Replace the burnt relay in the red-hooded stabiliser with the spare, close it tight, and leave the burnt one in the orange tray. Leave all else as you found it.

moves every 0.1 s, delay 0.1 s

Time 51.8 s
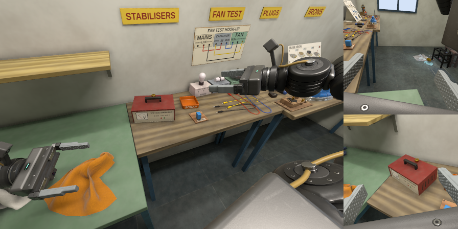C539 R536550359421529553555496584110e639518281 L438585301598507519518515403110e355588223 E469539

hold
R500499500 L500499500
R500495500e500496500 L500496500e500496500
R500491500e500491500 L500491500e500491500
R500486500e500486500 L500486500e500485500
R500482499e500482500 L500482499e500482500
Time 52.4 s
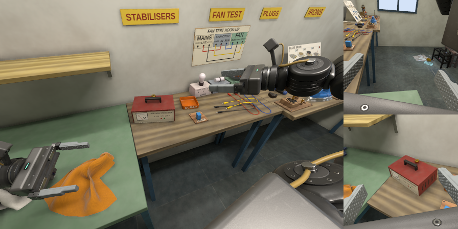C539 R536550359421529553555495584110e639517281 L438585301598507519518515403110e355587223 E469539

R500478500e500478500 L500478500e500479500
R500474500e499475499 L500474500e500477500
R500473500e499475499 L500473500e500476500
R500474500e500476499 L500474500e500476500
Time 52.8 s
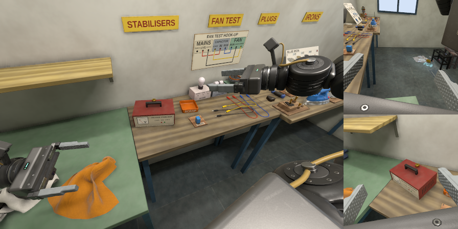C539 R536549359421529553555495584110e638516281 L438584301598507519518515403110e355586223 E469539

R500475499e500477499 L500476500e500476500
R500476500e500477500 L500476500e500477500
R500477500e500477500 L500476500e500477500
R500479500e500478501 L500478499e500477499
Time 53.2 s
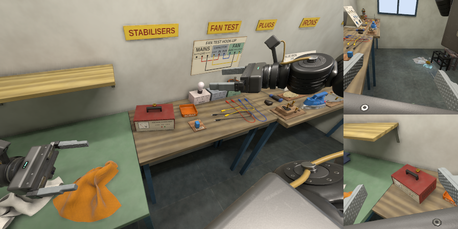C539 R537548359421529553555496584110e638516280 L438583301598507519518515403110e355586223 E469539

R500478500e500477500 L500478500e500477500
R500478500e500478500 L500479500e500478500
R500478500e500478500 L500479500e500478500
R500477500e500478500 L500477500e500478500
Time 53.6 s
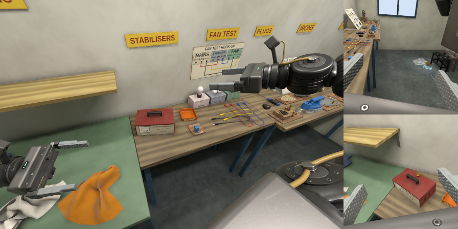C539 R537548359421529553555496584110e638516280 L438583301598507519518515403110e355586223 E469539

R500477500e500478500 L500477500e500478500
R500478499e500478500 L500478500e500478500
R500477499e500477500 L500477499e500477500
R500476500e500476500 L500476500e500476500
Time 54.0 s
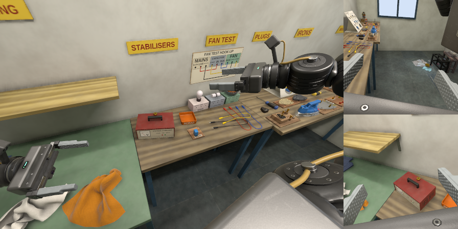C539 R537548359421529553555496584110e639516280 L438583301598507519518515403110e355586223 E469539

R500477500e500477501 L500477500e500477500
R500477500e500477501 L500477500e500477500
R500477500e500477500 L500477500e500477500
R500476500e500477500 L500476500e500476500
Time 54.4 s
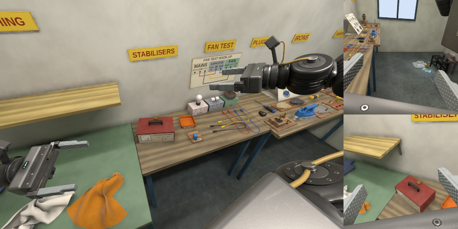C539 R537548359420529553555496584110e639516280 L438584301598507519518515403110e355586223 E469539

R500478500e500477500 L500478499e500477500
R500477500e500477500 L500477499e500477500
R500477500e500477500 L500477500e500477500
R500477500e500477500 L500477500e500477500
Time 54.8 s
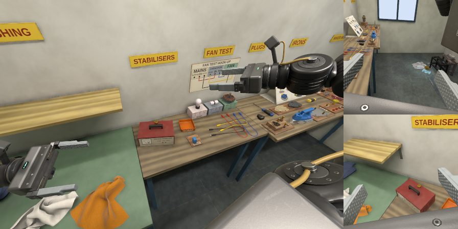C539 R537548359421529553555496584110e638516280 L438583301598507519518515403110e355586223 E469539

R500477500e500477500 L500477500e500477500
R500478499e500478500 L500477500e500477500
R500478499e500478500 L500478500e500478500
R500481500e501479501 L500481500e500479500
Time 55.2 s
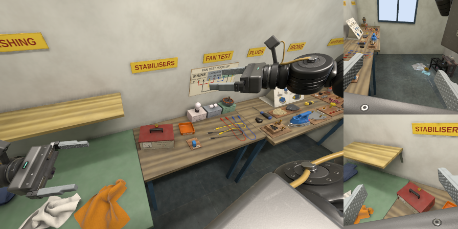C539 R537548359421529553555496584110e639516280 L438583301598507519518515403110e355586223 E469539

R500484500e501481503 L500485500e501481499
R499489500e501487502 L500489500e500486499
Re500493501 L500494500
R500498500
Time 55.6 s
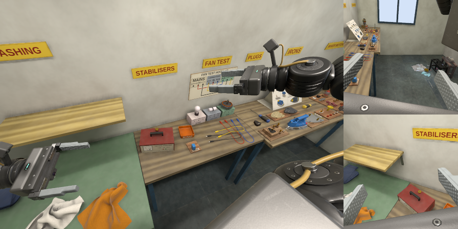C539 R536550359421529553555496584110e639518281 L438585301598507519518515403110e355588223 E469539

hold
hold
hold
hold
E506510
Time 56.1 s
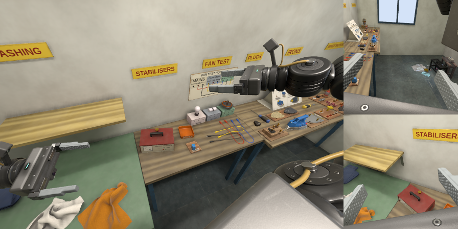C539 R536550359421529553555496584110e639518281 L438585301598507519518515403110e355587223 E469539

E518532
E532557
E538568
E531556
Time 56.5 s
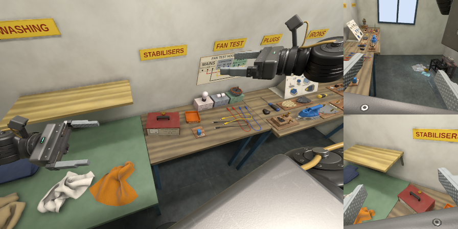C550 R550546357426529561563496578110e643514268 L446581310599507508507515401110e355584240 E475550

hold
hold
hold
hold
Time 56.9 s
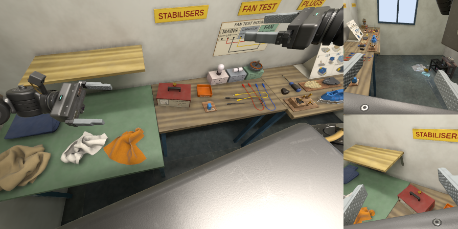C556 R558544355431529566568496573110e645512261 L451579315600507502501515401110e356582251 E478556

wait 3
B500500498
B500500493
B500500487
B500500479
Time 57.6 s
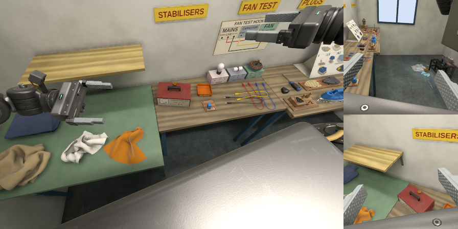C556 R558544355431529566568495573110e646512260 L451579315600507502501515401110e357582252 E478557

B500500473
B500500466
R502500500 L501500500 B500500460
B500500454
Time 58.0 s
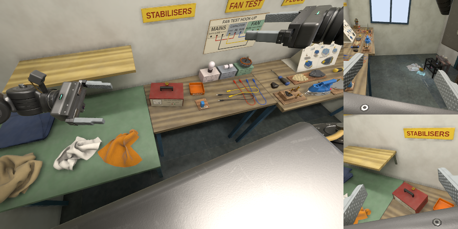C556 R558544355431529566568496573110e646512258 L451579315600507502501515401110e357582253 E478556

L501500500 B500500449
B500500444
R501500499 B500500438
B500500434
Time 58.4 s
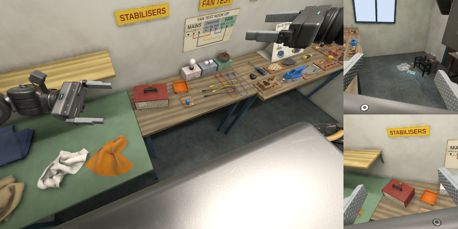C556 R558544355431529566568496573110e646512257 L451579315600507502501515401110e357582255 E478556

B500500429
B500500426
B500500423
B500500421
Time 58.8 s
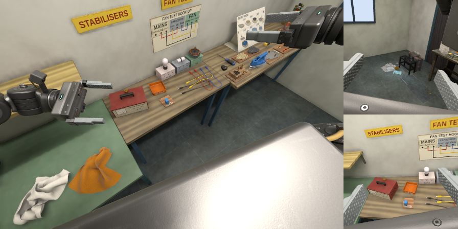C556 R558544355431529566568496573110e646512256 L451579315600507502501515401110e357582255 E478556

B500500418
L501499500 B500500417
B500500414
B500500414
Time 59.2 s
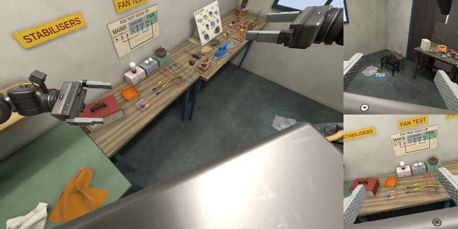C556 R558544355431529566568496573110e647512256 L451579315600507502501515401110e357582256 E478556

B500500414
R500499499 B500500414
B500500415
B500500417
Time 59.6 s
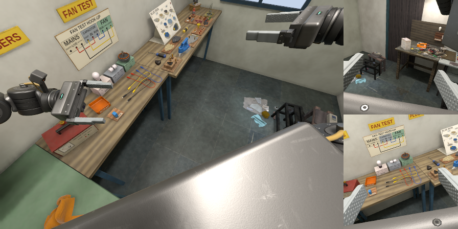C556 R558544355431529566568496573110e646512255 L451579315600507502501515401110e357582256 E478556

B500500420
B500500422
B500500424
B500500429
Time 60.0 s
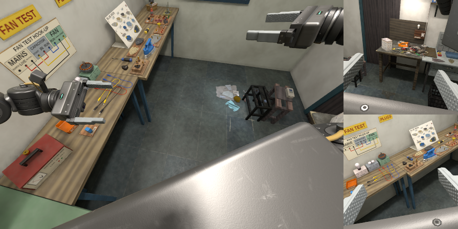C556 R558544355431529566568496573110e646512256 L451579315600507502501515401110e357582255 E478556

B500500433
R499500500 L499500499 B500500437
B500500441
B500500447
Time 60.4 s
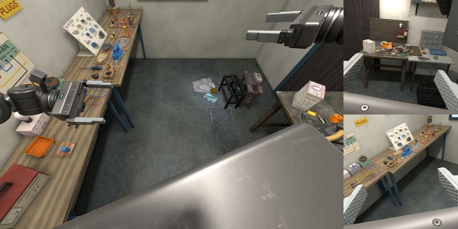C556 R558544355431529566568496573110e646512257 L451579315600507502501515401110e357582254 E478556

B500500453
B500500459
B500500465
B500500471
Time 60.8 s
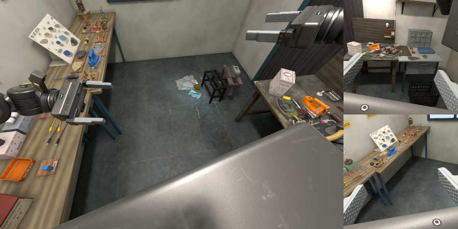C556 R558544355431529566568496573110e646512259 L451579315600507502501515401110e356582253 E478556

R498500500 L499500500 B500500477
B500500484
R498500500 L498500499 B500500491
B501500499
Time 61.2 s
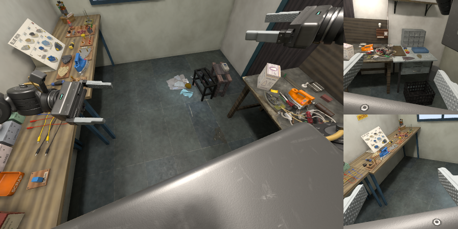C556 R558544355431529566568496573110e645512260 L451579315600507502501515401110e356582251 E478557

B506500508
B515500520
B524501532
R496501506 B532501543
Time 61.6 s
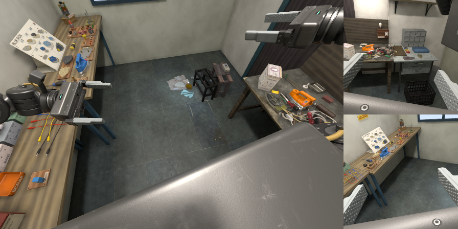C556 R558544355431528566568495573110e643512266 L451579315600507502501515401110e354582252 E478557

B539502551
R496501504 B545502559
B551503568
L497500499 B554504572
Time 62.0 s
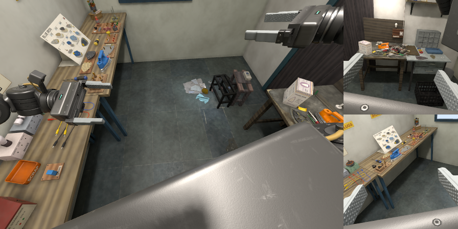C556 R557544355431529566568496573110e643512268 L451579314600507502501515401110e354582249 E478556

R498499500 B558504577
L497501501 B560504578
B561505579
R498500500 B560505579
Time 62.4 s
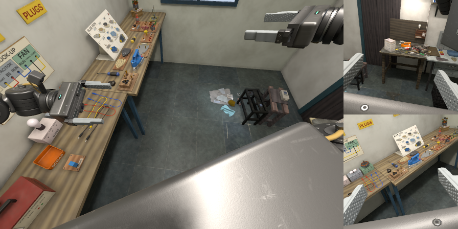C556 R557544355431529566568496573110e642512269 L451579314600507502501515401110e353582249 E478557

B556504573
B553504568
B548503563
B544503556
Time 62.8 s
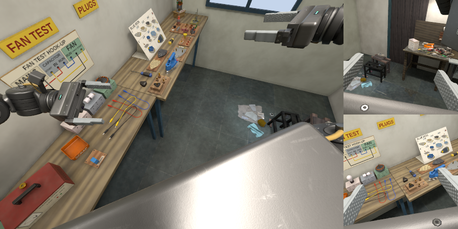C556 R557544355431529566568496573110e644512266 L451580314600507502501514401110e355582249 E478556

B537502547
R501499498 B528502537
L502499498 B520501526
R503498494 B512501515
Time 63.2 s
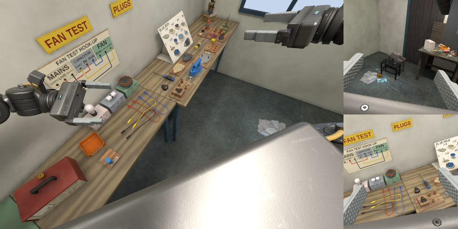C557 R557544355431529566568496573110e645512262 L451580314600507502501514401110e356582249 E478556

R504499495 B504501506
B500501509
R503499498 B499501518
B500501530
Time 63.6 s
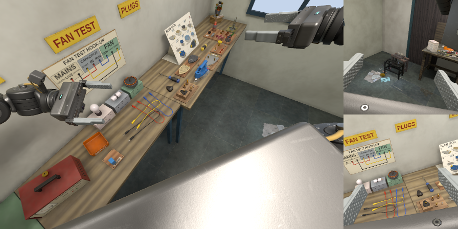C556 R557544355431529566568496573110e644512262 L451579315600507502501515401110e355582250 E478556

R496500502 B500501539
B500501547
B500501554
L500499498 B500501561
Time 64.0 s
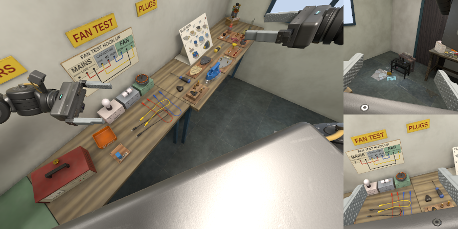C556 R557544355431529566568496573110e645512264 L451580315600507502501514401110e356582247 E478556

B499501567
B499501572
R498500500 B500501577
B500501580
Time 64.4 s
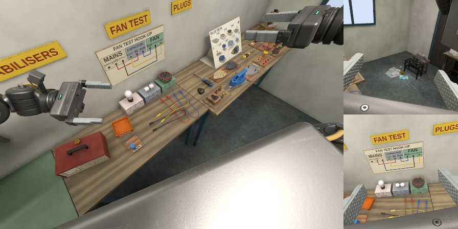C556 R557544355431529566568496573110e644512266 L451579314600507502501515401110e355582247 E478557

B500501582
B499501581
B499501580
B499501579
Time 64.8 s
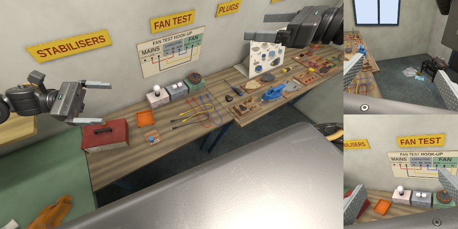C556 R557544355431529566568496573110e644512266 L451579314600507502501515401110e355582246 E478556

L500500499 B499501576
B499501572
B499501566
B499501558
